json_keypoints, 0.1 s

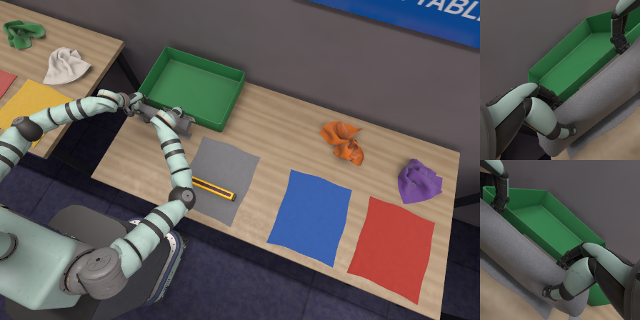R 657 -87 93, 0 14 -99, 100 -1 0, 33, tips 12 9 105, 17 55 105, 4 55 105. L 658 73 93, 0 -14 -99, -100 1 0, 32, tips 13 -12 105, 17 -56 106, 3 -57 105. Base. Camera 242 -551 1122, 32 13 -94, 37 -93 0
{"right": {"points": [656.9, -103.7, 212.1, 630.5, -87.2, 93.2, 683.4, -87.5, 93.2], "thumb": [12.4, 9.4, 104.6], "index": [17.1, 54.9, 105.4], "middle": [3.5, 54.8, 105.4]}, "left": {"points": [658.0, 89.9, 212.4, 632.2, 73.7, 93.4, 683.9, 73.1, 93.5], "thumb": [12.7, -12.0, 104.6], "index": [17.1, -55.6, 105.6], "middle": [2.9, -57.1, 105.3]}, "base": [0.0, 0.0, 0.000]}

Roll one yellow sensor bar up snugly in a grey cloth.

{"right": {"points": [647.1, -103.3, 197.6, 628.1, -86.7, 78.8, 666.2, -86.9, 78.8], "thumb": [13.6, 33.4, 100.4], "index": [16.8, 41.1, 100.6], "middle": [3.8, 46.9, 102.5]}, "left": {"points": [648.5, 90.6, 197.9, 630.0, 74.3, 79.0, 667.1, 73.8, 79.1], "thumb": [14.3, -34.4, 100.3], "index": [17.1, -41.4, 101.5], "middle": [3.3, -49.4, 103.1]}}
